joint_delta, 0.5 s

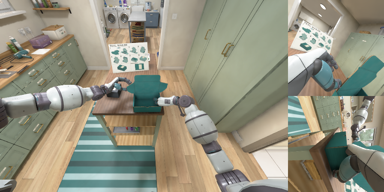R joints 18 23 -14 99 67 -54 -102, 681 -130 874, 73 16 -66, -10 99 13, 5, tips 22 47 152, 29 72 153, 6 73 153. L joints 74 52 -99 88 50 18 89, 739 124 990, 7 -92 -39, -98 1 -20, 39, tips 21 -29 153, 30 -88 155, 6 -88 154. Torso joints 566. Base. Head 0 47. Camera 106 1 1547, 68 0 -73, 0 -100 0

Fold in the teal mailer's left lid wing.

R491494501491507527454496t501511497i500492497m500496498 L410497617563570402399496t501496500i500503500m500502500 T499 B500500500
